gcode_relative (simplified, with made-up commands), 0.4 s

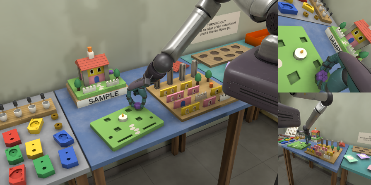R 542 138 32, 0 0 -100, 91 41 0, 25, tips 15 24 124, 24 65 126, 6 65 126, -10 42 57, -21 41 52. Base. Camera -181 748 671, 64 -56 -52, -67 -74 -4

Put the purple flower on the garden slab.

G91 G1 X-1.2 Y-3.7 Z-3.2 A0.0 B0.1 C2.0 S10.7
